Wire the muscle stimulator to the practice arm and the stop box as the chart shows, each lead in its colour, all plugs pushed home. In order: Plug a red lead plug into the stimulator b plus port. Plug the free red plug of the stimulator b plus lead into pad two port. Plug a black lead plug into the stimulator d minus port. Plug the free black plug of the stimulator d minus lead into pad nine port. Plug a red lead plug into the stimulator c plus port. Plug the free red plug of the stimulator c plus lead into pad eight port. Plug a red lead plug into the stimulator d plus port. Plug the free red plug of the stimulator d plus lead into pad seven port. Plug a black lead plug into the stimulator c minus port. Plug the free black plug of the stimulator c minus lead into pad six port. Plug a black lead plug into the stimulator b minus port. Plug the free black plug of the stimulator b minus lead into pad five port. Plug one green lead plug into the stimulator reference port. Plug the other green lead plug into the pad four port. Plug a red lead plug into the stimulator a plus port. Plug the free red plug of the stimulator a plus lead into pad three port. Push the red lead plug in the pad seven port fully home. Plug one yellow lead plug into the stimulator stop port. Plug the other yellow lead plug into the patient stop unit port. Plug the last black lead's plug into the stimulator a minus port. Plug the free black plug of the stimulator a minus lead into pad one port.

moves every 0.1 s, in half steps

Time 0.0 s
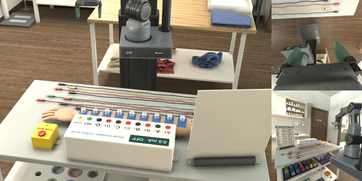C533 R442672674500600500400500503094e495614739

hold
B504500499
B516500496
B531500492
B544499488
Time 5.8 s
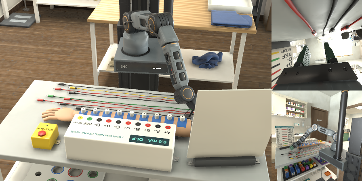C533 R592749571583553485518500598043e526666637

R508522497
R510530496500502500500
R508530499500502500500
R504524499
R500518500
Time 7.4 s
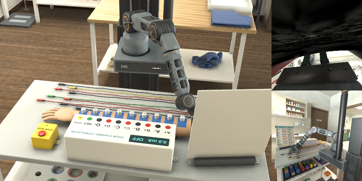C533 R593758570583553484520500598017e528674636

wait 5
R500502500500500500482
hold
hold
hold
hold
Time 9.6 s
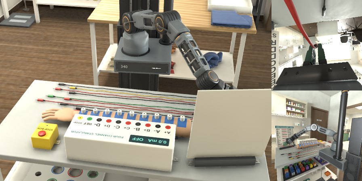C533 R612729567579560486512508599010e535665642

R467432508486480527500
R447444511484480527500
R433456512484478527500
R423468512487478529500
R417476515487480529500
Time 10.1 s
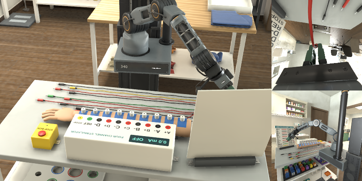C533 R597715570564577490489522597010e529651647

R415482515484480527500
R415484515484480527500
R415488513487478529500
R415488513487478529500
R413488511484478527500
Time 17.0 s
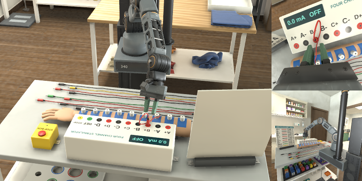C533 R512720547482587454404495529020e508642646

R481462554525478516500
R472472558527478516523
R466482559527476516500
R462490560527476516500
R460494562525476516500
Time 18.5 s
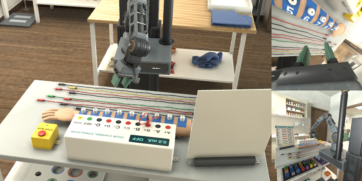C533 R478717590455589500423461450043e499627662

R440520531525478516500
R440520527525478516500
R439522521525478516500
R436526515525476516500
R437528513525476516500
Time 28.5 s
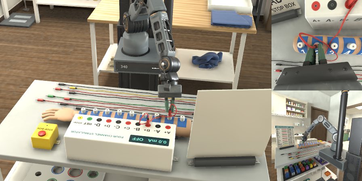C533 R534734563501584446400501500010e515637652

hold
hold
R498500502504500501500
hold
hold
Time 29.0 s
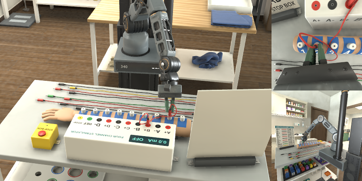C533 R534734563500585447400500500010e515637652

hold
R498500502500500500510
hold
hold
hold
hold
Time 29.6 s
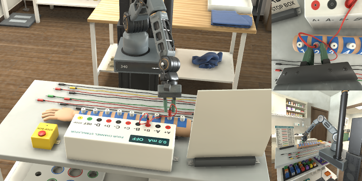C533 R534734563500585447400500500020e515637652

hold
R501486506
R501466516
R493450530507496505500
R481444540517488513500
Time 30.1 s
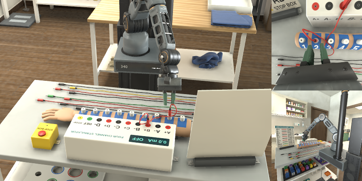C533 R533726568499587450400498497020e514633657

R467450544524482520500
R451462547526478522500
R439476547526478520523
R431486545526478520500
R428496543526480522500
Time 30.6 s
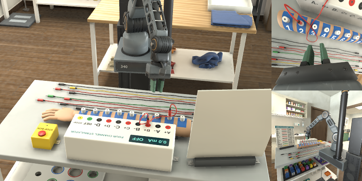C533 R518718580490595470405482476021e508626665

R426502540526480522500
R423506538526480522500
R421508536524478522500
R423512534524478522500
R422514532526480522500
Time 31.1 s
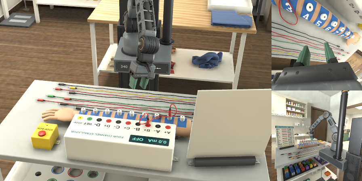C533 R498720590475596488416472453043e503625666

R422514530526480522500
R422514528524480522500
R422514528524480520500
R421518526526480520500
R423518522526478522500
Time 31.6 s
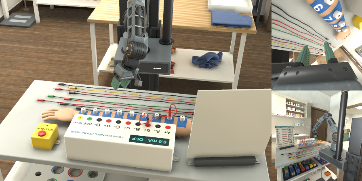C533 R476724598457590504433472431043e499627663

R422518520524478522500
R422520520524480522500
R422522518524480522500
R424524516524480520500
R424524516524480520500
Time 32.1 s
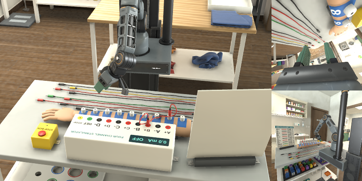C533 R455730603439578514453479414043e493631657

R424526516524478522500
R427530515524478522500
R431536514524478522500
R433540512524478520500
R443544510522480521500
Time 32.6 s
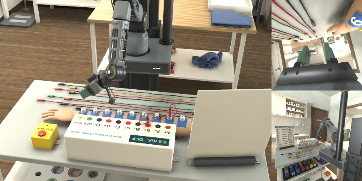C533 R436739607423561516474493404043e487640649

R459546507519482517500
R472542503515488514500
R482534501507494507500
R490524502
R498510500500498502500
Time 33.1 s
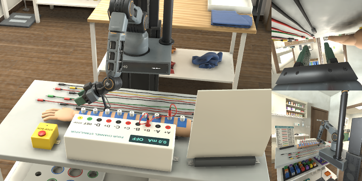C533 R430748607417553515482500402043e483649642

R500502500
hold
hold
hold
R500514498500500498474
R498530498
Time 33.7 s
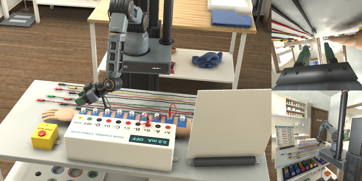C533 R430749607417553515483500402043e483650642

R498538498500500500500
R500538500
R500532500
R500522500
R500510500
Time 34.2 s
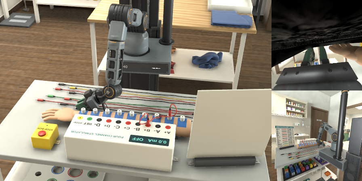C533 R430758607417553515483500402017e482657638

R500504500
hold
R500502500500500500482
hold
hold
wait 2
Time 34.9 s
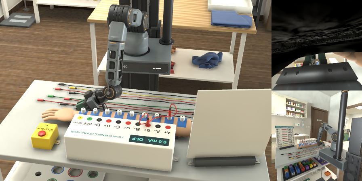C533 R430758607416553515483500402011e482657638

hold
hold
hold
R506480501500500498500
R512456500497502496500
R516442497488510490500
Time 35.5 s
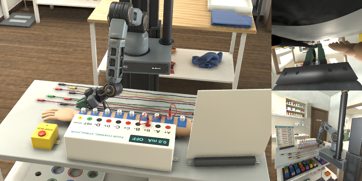C533 R431754607417554514482499402010e483653640

R518444497481518483500
R519444495476520480500
R519444495476520480500
R521444494476520480500
R523444492476522480500
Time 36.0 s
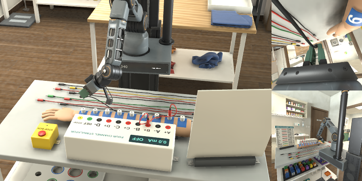C533 R437738606431571514464483408010e485638651

R525444492476522480500
R527446489478520479500
R527448489478520479500
R528448487476520480500
R530448485476520480500
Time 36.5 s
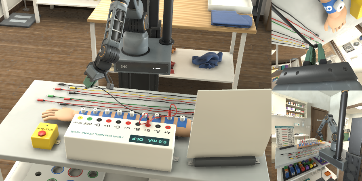C533 R444724603448585509443473422010e487628662

R531450482478520479500
R532452476478520479500
R531454470476520480500
R530460462476520480500
R529464454476520480500
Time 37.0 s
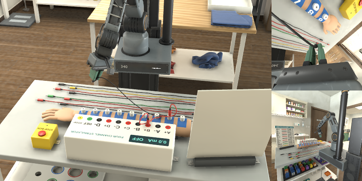C533 R453711596465594497425470441010e489623669

R523472445476520480500
R518480442476520480500
R515488436476520480500
R513494435476520480500
R511498435476520480500
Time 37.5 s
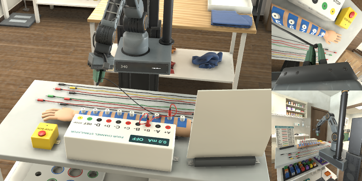C533 R458706580481596481411475463010e488626665

R509502433476520480500
R507506434475520482500
R507510436475520482500
R505516438476518480500
R506524440476518480500
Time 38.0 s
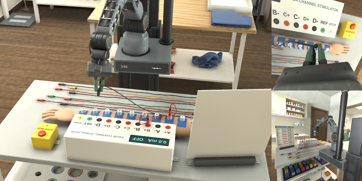C533 R460708562494592462402487485010e485632657

R505534446476520480500
R504542455476520482500
R501546469483514487500
R501548482491506494500
R500538490495502497500
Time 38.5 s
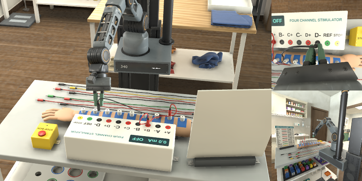C533 R461718551500585448400500500010e482639650

R501526494
hold
R500504500
hold
hold
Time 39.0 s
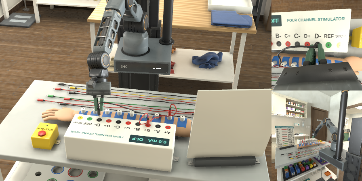C533 R461722550500585447400500500010e482641649

hold
R500502502
R500506502
R500510500
R498512500
R498510502
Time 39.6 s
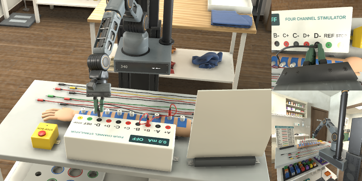C533 R461724550500585447400500500010e482641648

R500510502
R500512500
R500512500
R500512500
R500514502
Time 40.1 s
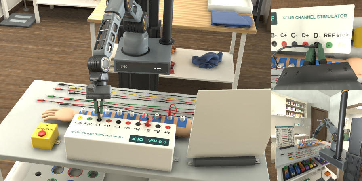C533 R461726550500584446400500500010e482642648

R500518502
R500518500
R500518500
R500522500
R500526500
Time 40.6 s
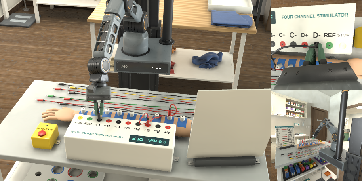C533 R461728550500584446400500500010e481643647

R500528502
R500526502
R500530502
R500534502
R500500500502500500500
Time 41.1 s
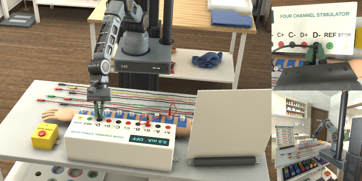C533 R461729550500583445400500500010e481644646

hold
R500500500502500500500
hold
hold
hold
R500502502504500499500
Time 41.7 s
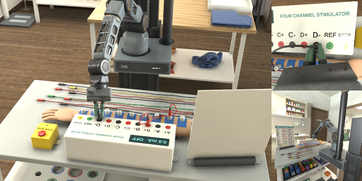C533 R461729550500584446400500500010e481644647

hold
hold
R500502502502500500510
hold
hold
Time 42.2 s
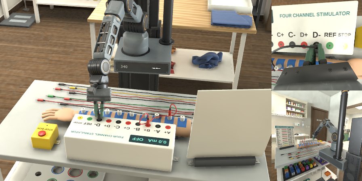C533 R461729550500585447400500500010e481644647

hold
hold
hold
R498496500
R500478510
R504456522500502498500
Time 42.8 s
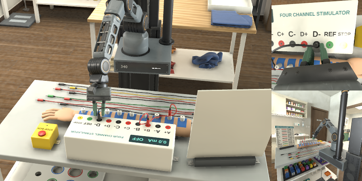C533 R461728551500585448400500500020e481642648

R518438535506510491500
R539434546515518483500
R562446550519522480500
R578464549521522478523
R589482545520522476500
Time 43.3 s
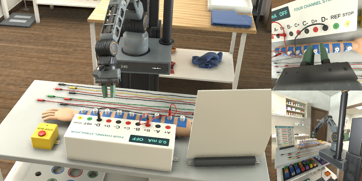C533 R473713563506590457402514516020e487631658

R595492542520522476500
R598500540521522478500
R600504537521522478500
R600504537520522476500
R600504537520522476500
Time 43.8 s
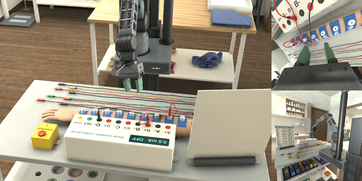C533 R499713574518594472413528540043e495627663

R600506535520522476500
R601508533520522476500
R601508529521522478500
R602510525519522478500
R603514520518522476500
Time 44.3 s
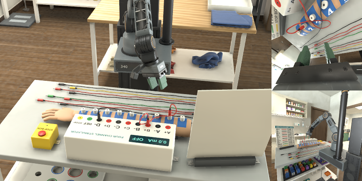C533 R526715582532593483430535562043e503626663

R604514516520522476500
R603516510520522476500
R602518504518522476500
R602520500518522476500
R601522496518522476500
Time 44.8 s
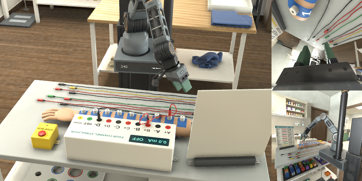C533 R554719585549587491453535581043e511631658

R602524490518522476500
R601524486518522476500
R601526486518522476500
R599526487518522476500
R599526485518524476500
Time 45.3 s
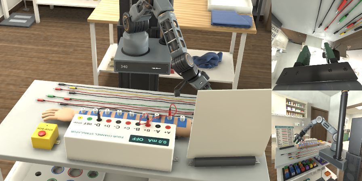C533 R581726582565576494478527594043e522642650

R599528485518524476500
R597530485518522476500
R595534483518522476500
R593542484518524476500
R585548485517524479500
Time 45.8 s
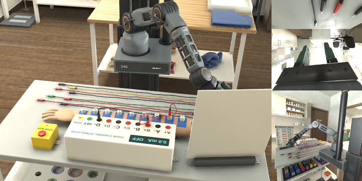C533 R607735578578562491502511599043e533658644

R567552488515520481500
R549552491513516483500
R529546493508512488500
R516534497
R506518499500502498500
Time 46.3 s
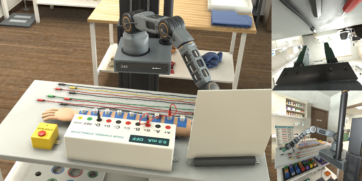C533 R619747576583554487515500599043e540673642

hold
hold
hold
hold
R502514498500500500474
R504530497
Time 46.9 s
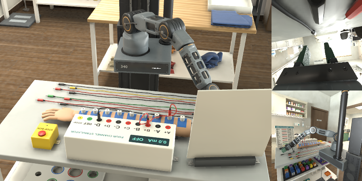C533 R619750576584553487516500599043e540675642

R502540498
R502536498
R500530500
R500522500
R500512500
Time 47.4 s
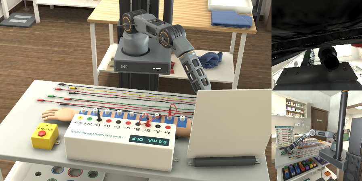C533 R620758575584553487516500599017e541683641

hold
hold
R500502500500500500482
hold
hold
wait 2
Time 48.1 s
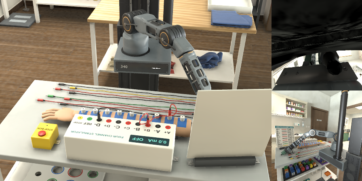C533 R620758575584553487516500599011e541683641

hold
hold
hold
R492478499500498502500
R482452499499496504500
R471422495494492509500
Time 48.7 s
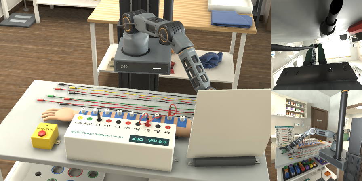C533 R617751575583555488514501599010e540678641

R465408496489488516500
R460402495487484521500
R453402496488484522500
R443408498490484522500
R435414499489484520500
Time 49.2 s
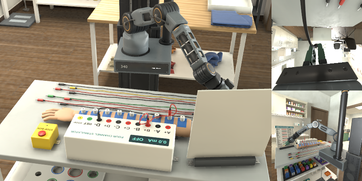C533 R604726574573568492499514599010e533657645

R425422499487484521500
R415432501488484522500
R407444502488484522500
R401454503488484522500
R397464506490484522500
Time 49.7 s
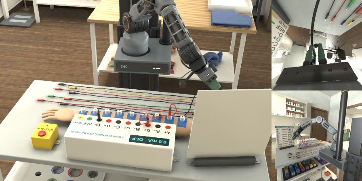C533 R580710575559580492481524595010e522641651

R394472507490484522500
R392478507487484521500
R387480506488484522500
R389480505488484522500
R392480507488484522500
